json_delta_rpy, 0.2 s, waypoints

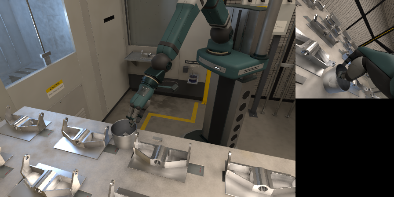R 699 268 1003, 31 -2 -95, 81 53 25, 12, tips 15 28 124, 15 66 126, 7 43 74. Camera 887 782 1453, -36 -76 -54, -89 45 -4

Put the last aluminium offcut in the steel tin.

{"arm": {"position": {"x": -26.8, "y": 13.4, "z": 0.0}, "rotation": {"roll": -11.5, "pitch": -5.9, "yaw": 12.5}, "grip": 0.13, "thumb": {"thumb_x": -0.2, "thumb_y": 0.1, "thumb_z": 0.0}, "index": {"index_x": -0.6, "index_y": 0.0, "index_z": 0.1}, "middle": {"middle_x": 0.0, "middle_y": 0.1, "middle_z": 0.2}}}
